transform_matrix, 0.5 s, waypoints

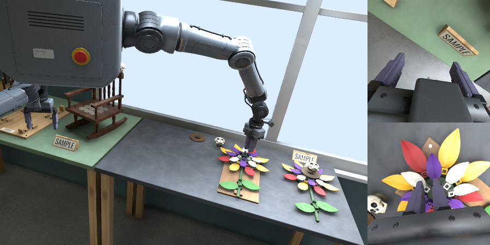R 172 -785 71, 0 0 -100, -94 -35 0, 19. L 250 169 123, 0 0 -100, 0 -100 0, 94. Base. Camera -874 -181 739, 87 -21 -45, -17 -98 13
right matrix: 0.350 -0.937 -0.001 0.172 -0.937 -0.350 -0.003 -0.785 0.003 0.002 -1.000 0.071; gripper: 0.019
left matrix: 1.000 0.000 0.000 0.250 0.000 -1.000 -0.001 0.169 0.000 0.001 -1.000 0.123; gripper: 0.094
base: 0.000 0.000 0.000

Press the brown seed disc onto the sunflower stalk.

right matrix: 0.647 -0.762 0.004 0.308 -0.762 -0.647 0.001 -0.648 0.002 -0.004 -1.000 0.078; gripper: 0.047
left matrix: 1.000 0.000 0.000 0.250 0.000 -1.000 0.000 0.170 0.000 0.000 -1.000 0.123
